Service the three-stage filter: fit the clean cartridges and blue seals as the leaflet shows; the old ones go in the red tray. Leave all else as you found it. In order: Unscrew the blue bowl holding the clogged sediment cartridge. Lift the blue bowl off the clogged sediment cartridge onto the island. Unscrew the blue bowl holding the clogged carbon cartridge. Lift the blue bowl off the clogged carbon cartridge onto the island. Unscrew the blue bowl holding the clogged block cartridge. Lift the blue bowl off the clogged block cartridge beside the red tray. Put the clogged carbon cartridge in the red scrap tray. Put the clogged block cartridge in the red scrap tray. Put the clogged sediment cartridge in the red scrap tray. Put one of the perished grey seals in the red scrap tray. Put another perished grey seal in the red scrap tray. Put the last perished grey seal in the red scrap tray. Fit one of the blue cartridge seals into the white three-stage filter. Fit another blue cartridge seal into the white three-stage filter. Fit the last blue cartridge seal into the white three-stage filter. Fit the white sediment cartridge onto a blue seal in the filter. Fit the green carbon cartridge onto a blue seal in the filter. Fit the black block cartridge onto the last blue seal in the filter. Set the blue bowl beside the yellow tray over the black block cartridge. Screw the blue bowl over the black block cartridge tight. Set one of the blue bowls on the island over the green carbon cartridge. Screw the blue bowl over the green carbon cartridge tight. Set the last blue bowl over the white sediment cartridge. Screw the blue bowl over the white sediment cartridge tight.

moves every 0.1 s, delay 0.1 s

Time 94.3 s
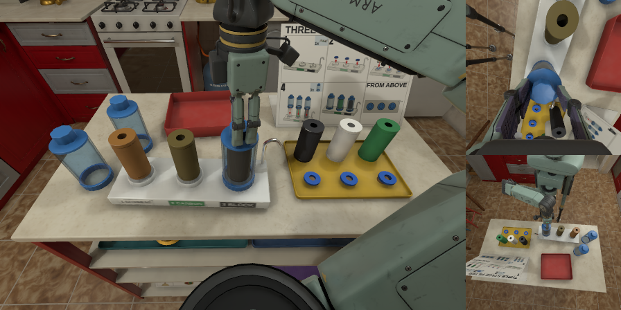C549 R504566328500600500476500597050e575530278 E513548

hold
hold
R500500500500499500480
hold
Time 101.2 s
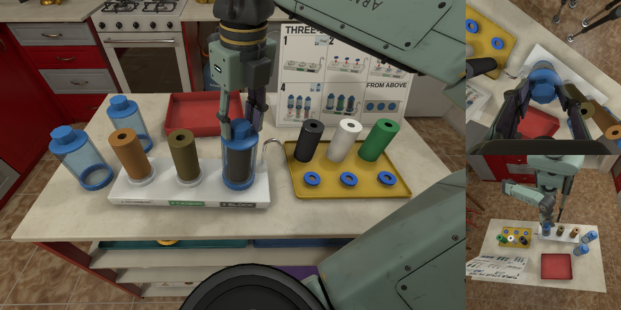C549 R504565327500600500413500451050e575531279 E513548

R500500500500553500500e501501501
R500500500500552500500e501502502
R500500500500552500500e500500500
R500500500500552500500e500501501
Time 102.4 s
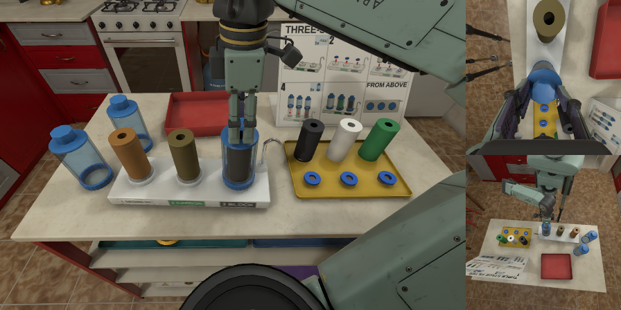C549 R504565327500600500495500600050e575530278 E513548

R500500500500500500500
hold
R500500500500500500480
hold
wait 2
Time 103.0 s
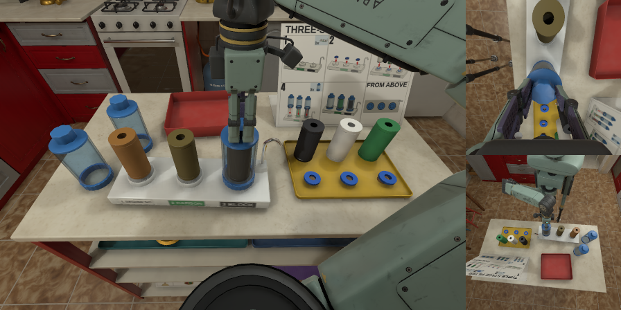C549 R504565327500600500495500600043e575530278 E513548

hold
hold
hold
hold
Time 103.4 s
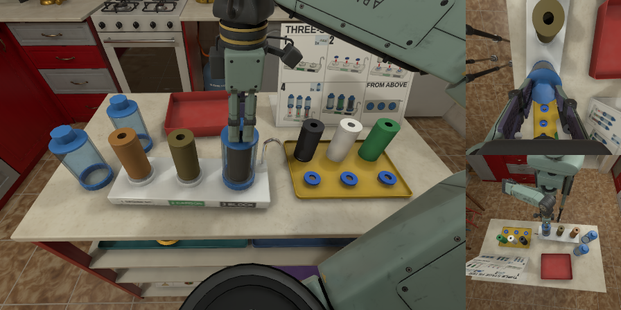C549 R504565328500600500495500600040e575530278 E513548

R500500500500492500500
R500500500500479500500e503514513
R500500500500465500500
R500500500500453500500
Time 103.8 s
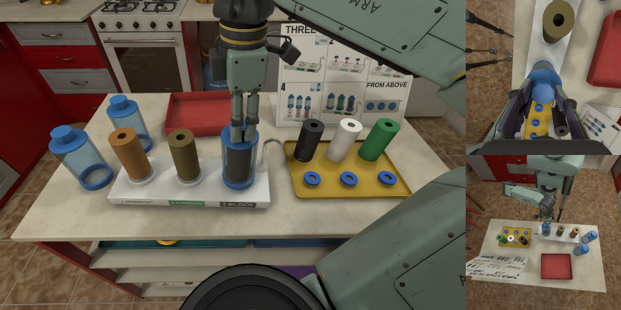C549 R504565328500600500475500597040e576533281 E513548

R500500500500447500500e502518516
R500500500500445500500e500506506
R500500500500444500500e500501501
R500500500500445500500e500498498
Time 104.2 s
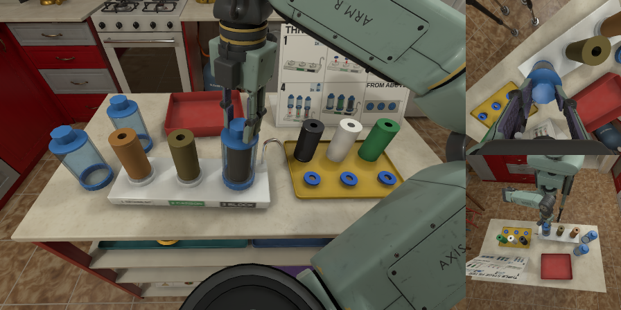C549 R504565328500600500414500551040e576540287 E513548

R500500500500443500500e500500500
R500500500500445500500e500500500
R500500500500444500500e500502502
R500500500500444500500e500501501
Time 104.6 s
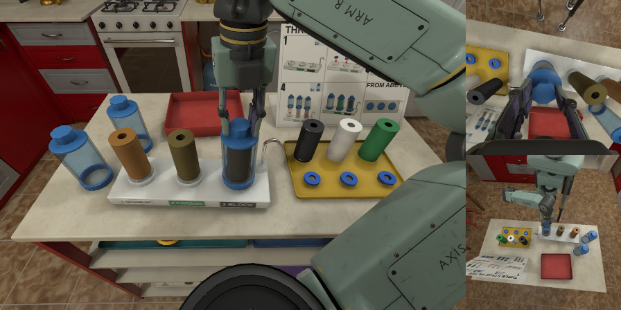C549 R504565328500600500402500481040e576540287 E513548

R500500500500445500500e500500500
R500500500500444500500e500500500
R500500500500445500500e500499499
R500500500500444500500e500497497
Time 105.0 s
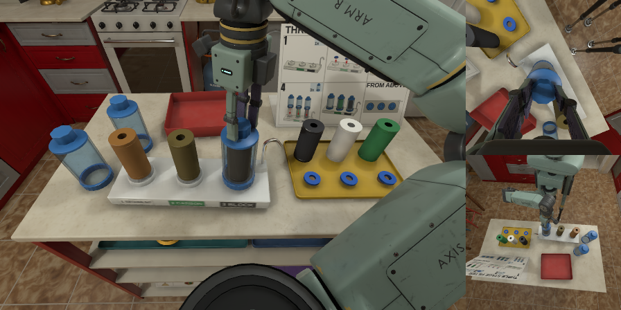C549 R504565327500600500448500415040e576540288 E513548

R500500500500443500500e500499500
R500500500500444500500e500500500
R500500500500445500500e500502502
R500500500500445500500e500501501
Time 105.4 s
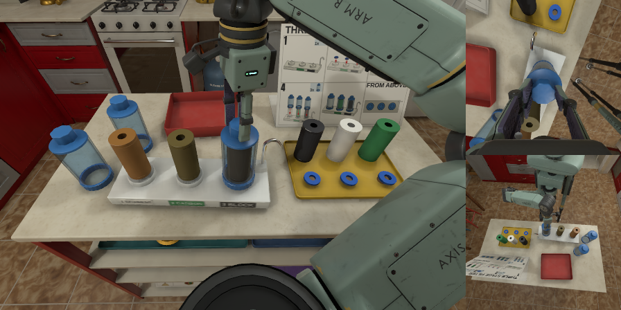C549 R504565327500600499537499407040e576540288 E513548

R500500500500443500500e500500500
R500500500500444500500e500500500
R500500500500444500500e500499499
R500500500500444500500e500501501
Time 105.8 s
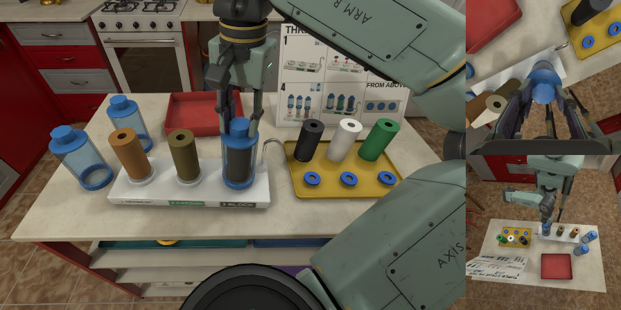C549 R504565327500600500593499464040e576540288 E513548

R500500500500444500500e500500500
R500499500500445500500e500504504
R500500500500449500500e500510509
R500500500500458500500e500506505
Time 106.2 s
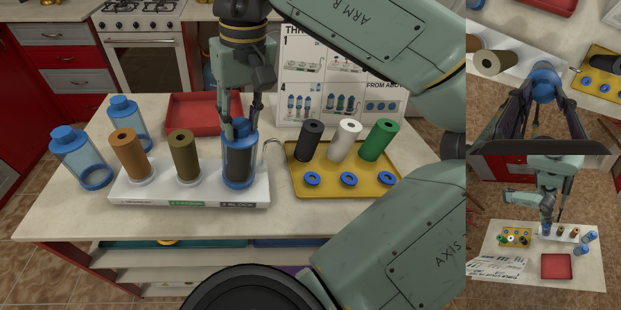C549 R504565327501600500590500544040e576541289 E513548

R500500500500471500500
R500500500500486500500e500501501
hold
hold
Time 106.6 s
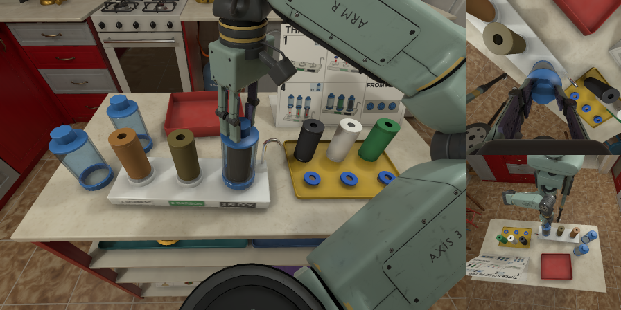C549 R504565327501600500569500572040e576543291 E513548

hold
R500500500500500500510
hold
hold
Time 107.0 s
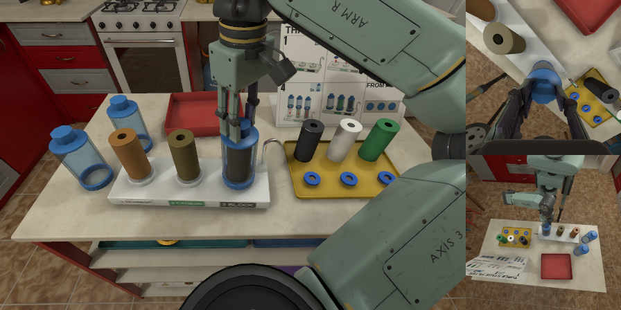C549 R504565327501600500569500572044e576543291 E513548

hold
R500500500500512500500
R500500500500533500500
R500499500500549500500e499471473
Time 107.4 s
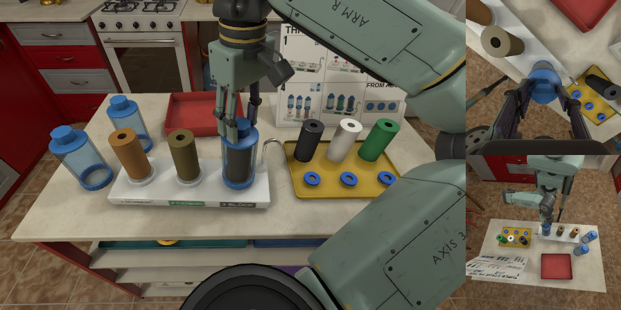C549 R504565327501600500573500568050e576542290 E513548

R500499500500553501500
R500500500500554501500e497481481
R500500500500553500500e499493493
R500500500500553500500e500501501
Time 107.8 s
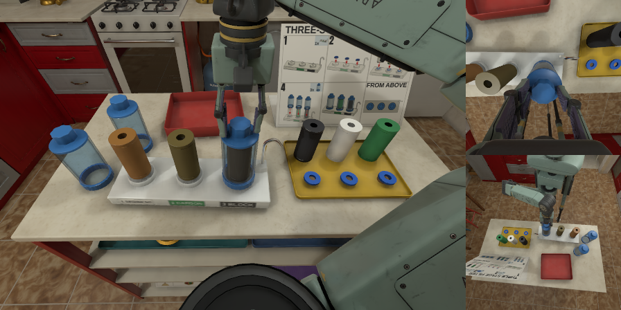C549 R504565328500600500599500489050e575531280 E513548

R500500500500553500500e501500500
R500500500500553500500e501501500
R500500500500553500500e500499498
R500500500500553500500e500500499
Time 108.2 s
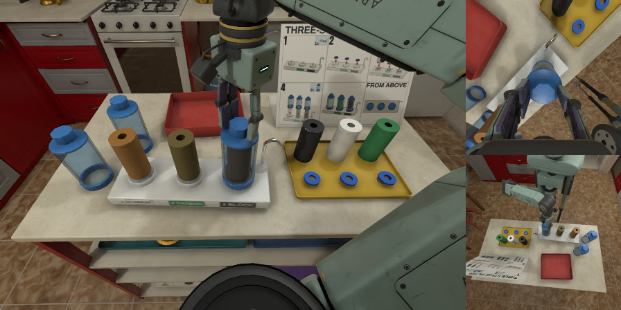C549 R504565328500600500569500428050e575531280 E513548

R500500500500553500500e501501500
R500500500500553500500e501501500
R500500500500553500500e501502501
R500500500500552500500e500499499
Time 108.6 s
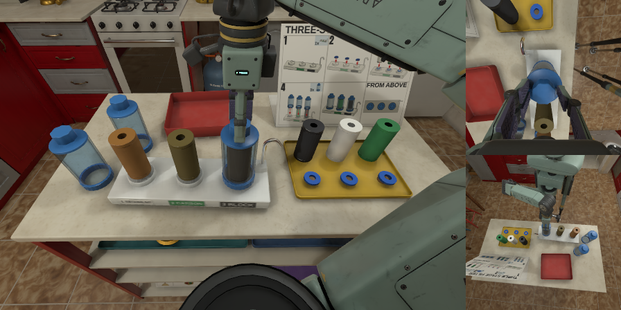C549 R504565328500600500497500400050e575531279 E513548

R500500500500552500500e501501500
R500500500500554500500e500499498
R500500500500554500500e500500499
R500500500500554500500e500500500
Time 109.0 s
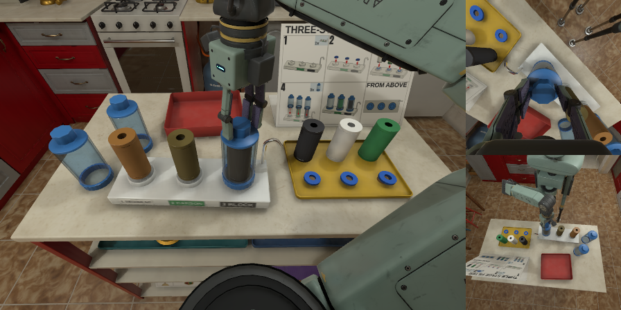C549 R504565328500600500420500439050e575530279 E513548

R500500500500553500500e501500500
R500500500500554500500e501502501
R500500500500553500500e500500500
R500500500500553500500e500500500
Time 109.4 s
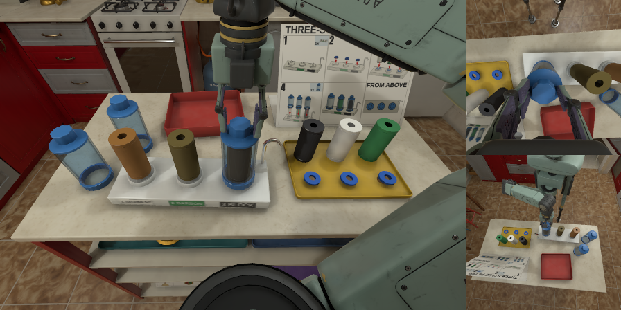C549 R504565328500600500401500514050e575531279 E513548

R500500500500553500500e500498498
R500500500500553500500e500499499
R500500500500553500500e500500500
R500500500500553500500e500501501
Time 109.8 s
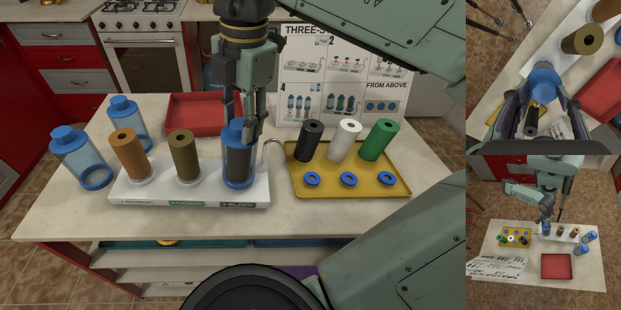C549 R504565327500600500440500580050e575530279 E513548

R500500500500554500500e497491492
R500500500500542500500
R500500500500521500500
hold
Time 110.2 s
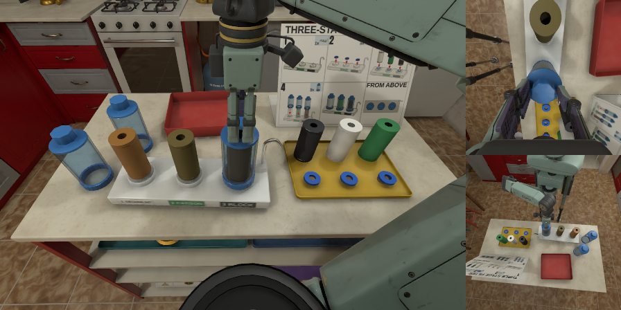C549 R504565328500600500503500600050e574527276 E513548

hold
hold
R500499500500500500480
R500500500
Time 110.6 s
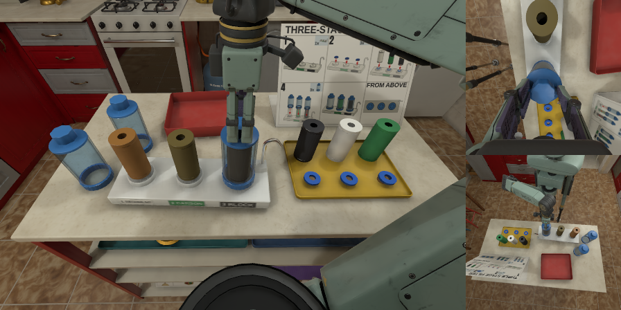C549 R504565328500600500504500600050e574526275 E513548

hold
hold
hold
R500500500
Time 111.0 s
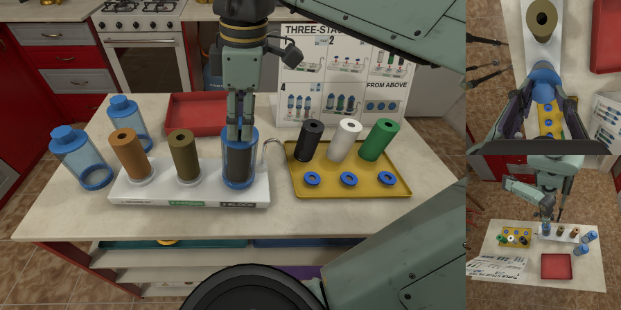C549 R504565328500600500504500600041e574526275 E513548

hold
hold
R500500500500492500500
R500500500500479500500
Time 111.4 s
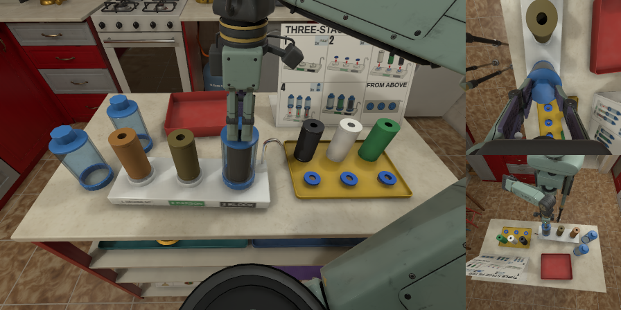C549 R504565328500600500504500600040e574526275 E513548

R500500500500466500500e507523521
R500500500500455500500
R500500500500450500500
R500500500500449500500e502521518
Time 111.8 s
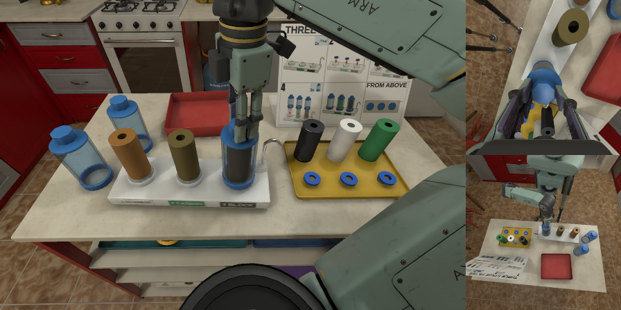C549 R504565327500600500459500591040e576534283 E513548

R500500500500449500500e501511509
R500500500500448500500e500502501
R500500500500447500500e500500500
R500500500500447500500e500501501
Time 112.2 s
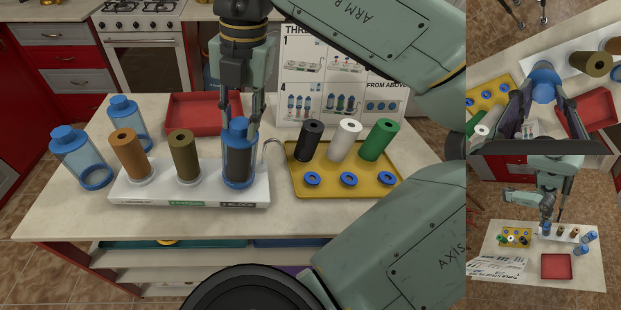C549 R504565328500600500407500537040e576540288 E513548

R500500500500448500500e500500500
R500500500500447500500e500497497
R500500500500449500500e500499499
R500500500500447500500e500503503
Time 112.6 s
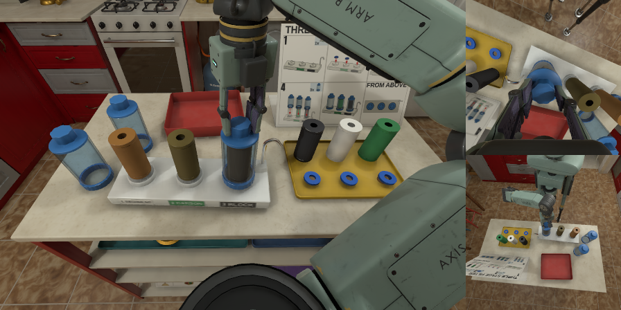C549 R504564328500600500412500452040e576540287 E513548

R500500500500448500500e500501501
R500500500500448500500e500498499
R500500500500447500500e500498498
R500500500500448500500e500501501
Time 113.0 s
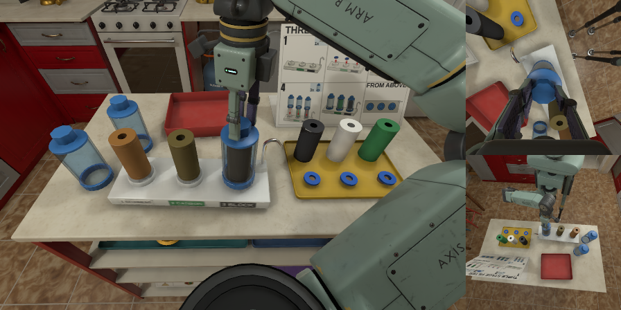C549 R504565327500600500470500404040e576540288 E513548

R500500500500448500500e499499500
R500500500500448500500e500500500
R500500500500448500500e500501501
R500500500500448500500e500501501
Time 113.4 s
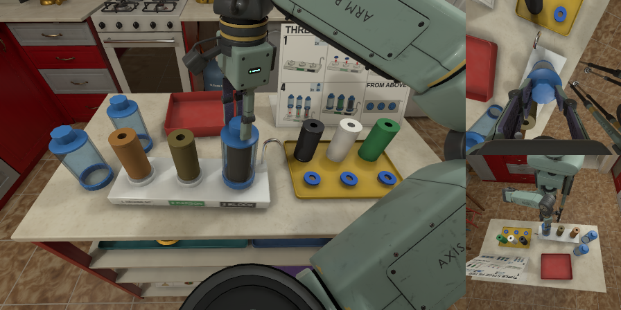C549 R504564327500600500546500411040e576540288 E513548

R500500500500447500500e500497498
R500500500500448500500e500499499
R500500500500448500500e500498498
R500500500500448500500e500500500
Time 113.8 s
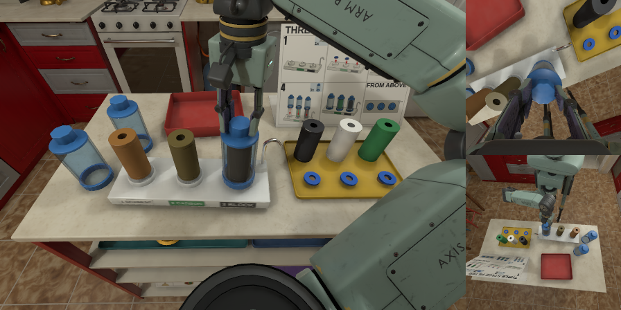C549 R504564327500600499595500468040e576540288 E513548

R500500500500451500500e500499499
R500500500500459500500e500502502
R500499500500468500500e500500500
R500498500500476500500e500499500
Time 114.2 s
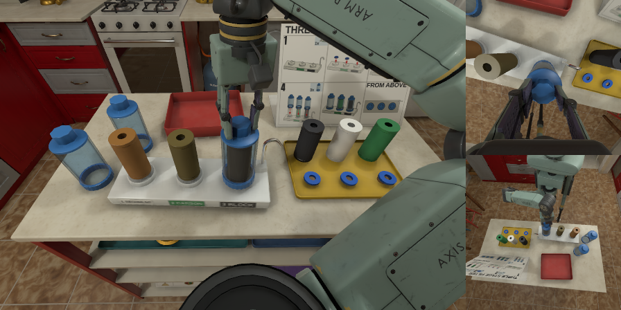C549 R504564327500600500594500534040e576540288 E513548

R500497500500484500500
hold
hold
R500500500500500500500
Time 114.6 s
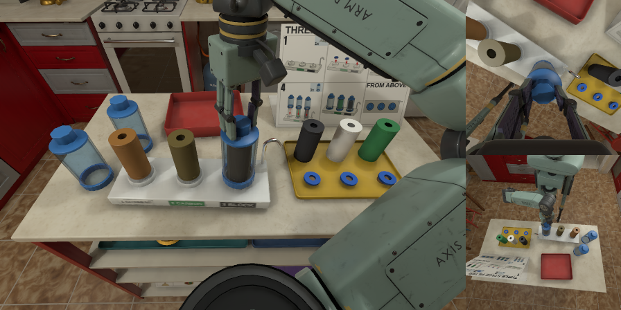C549 R504564327500600500586500551040e576540289 E513548

hold
R500494500
R500484500
R500475499
R500467500e490480496
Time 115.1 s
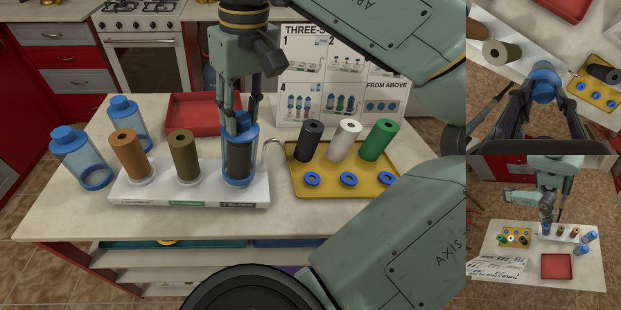C549 R504559327500600500586500551040e575539289 E513548

R502464498501500501500e492477489
R506462495504500504500e498481482
R511464492506500507500e506491478
R514465490507500509500e510498477
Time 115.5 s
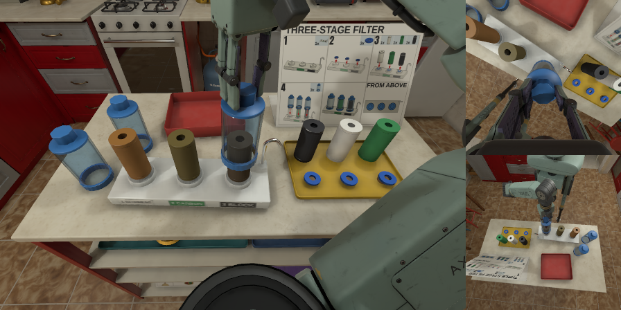C549 R505544326496600503586502551040e573531285 E513548

R515467489507501510500e511502479
R514471490507501509500e510504483
R512478498505503507500e506502489
R511485510502507504500e500497495
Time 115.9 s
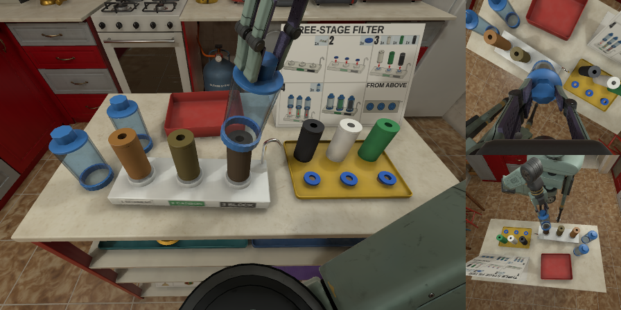C549 R512531322482597514586508551040e577531276 E513548

R511492522500512501500e496493498
R513498530500516501500e495492500
R513504534499517500500e494494503
R511510536498517499500e493494506
